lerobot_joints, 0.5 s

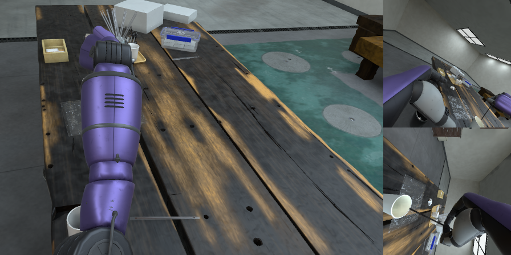R joints 96 14 -47 58 66 -52 -75, 1189 -113 287, 86 -2 -51, 6 100 5, 0, tips 29 70 196, 32 92 198, 11 78 110, -18 75 98, -39 74 89. L joints 71 43 -38 146 20 -100 133, 744 222 304, 72 -62 -31, -66 -75 -5, 168, tips 26 18 216, 37 -182 218, 7 -183 219, -22 -184 213, -49 -181 180. Torso joints 237. Camera 323 -693 803, 77 26 -59, 39 -91 11
{"right_j1.pos": 95.7, "right_j2.pos": 14.2, "right_j3.pos": -46.7, "right_j4.pos": 57.5, "right_j5.pos": 66.5, "right_j6.pos": -52.4, "right_j7.pos": -74.8, "right_grip.pos": 0, "right_thumb_x.pos": 29.3, "right_thumb_y.pos": 70.1, "right_thumb_z.pos": 195.7, "right_index_x.pos": 32.0, "right_index_y.pos": 91.9, "right_index_z.pos": 197.5, "right_middle_x.pos": 11.0, "right_middle_y.pos": 78.3, "right_middle_z.pos": 109.9, "right_ring_x.pos": -17.7, "right_ring_y.pos": 74.8, "right_ring_z.pos": 98.1, "right_little_x.pos": -38.6, "right_little_y.pos": 73.8, "right_little_z.pos": 89.1, "left_j1.pos": 70.9, "left_j2.pos": 42.7, "left_j3.pos": -38.3, "left_j4.pos": 145.6, "left_j5.pos": 19.7, "left_j6.pos": -100.0, "left_j7.pos": 133.0, "left_grip.pos": 100, "left_thumb_x.pos": 26.2, "left_thumb_y.pos": 18.5, "left_thumb_z.pos": 216.2, "left_index_x.pos": 36.9, "left_index_y.pos": -182.3, "left_index_z.pos": 218.3, "left_middle_x.pos": 7.0, "left_middle_y.pos": -182.9, "left_middle_z.pos": 219.3, "left_ring_x.pos": -21.9, "left_ring_y.pos": -184.0, "left_ring_z.pos": 212.7, "left_little_x.pos": -49.1, "left_little_y.pos": -180.7, "left_little_z.pos": 180.0, "t1.pos": 236.6}

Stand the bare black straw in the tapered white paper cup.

{"right_j1.pos": 94.4, "right_j2.pos": 15.1, "right_j3.pos": -47.7, "right_j4.pos": 59.2, "right_j5.pos": 66.4, "right_j6.pos": -51.3, "right_j7.pos": -73.9, "right_grip.pos": 0, "right_thumb_x.pos": 30.5, "right_thumb_y.pos": 77.2, "right_thumb_z.pos": 192.1, "right_index_x.pos": 33.0, "right_index_y.pos": 84.2, "right_index_z.pos": 193.5, "right_middle_x.pos": 10.8, "right_middle_y.pos": 78.4, "right_middle_z.pos": 109.9, "right_ring_x.pos": -18.1, "right_ring_y.pos": 75.3, "right_ring_z.pos": 97.5, "right_little_x.pos": -37.8, "right_little_y.pos": 73.7, "right_little_z.pos": 89.2, "left_j1.pos": 70.8, "left_j2.pos": 42.7, "left_j3.pos": -38.4, "left_j4.pos": 145.5, "left_j5.pos": 19.7, "left_j6.pos": -99.9, "left_j7.pos": 133.0, "left_grip.pos": 100, "left_thumb_x.pos": 26.2, "left_thumb_y.pos": 18.5, "left_thumb_z.pos": 216.2, "left_index_x.pos": 36.9, "left_index_y.pos": -182.3, "left_index_z.pos": 218.3, "left_middle_x.pos": 7.0, "left_middle_y.pos": -182.9, "left_middle_z.pos": 219.3, "left_ring_x.pos": -21.9, "left_ring_y.pos": -184.0, "left_ring_z.pos": 212.7, "left_little_x.pos": -49.1, "left_little_y.pos": -180.7, "left_little_z.pos": 180.0, "t1.pos": 237.1}
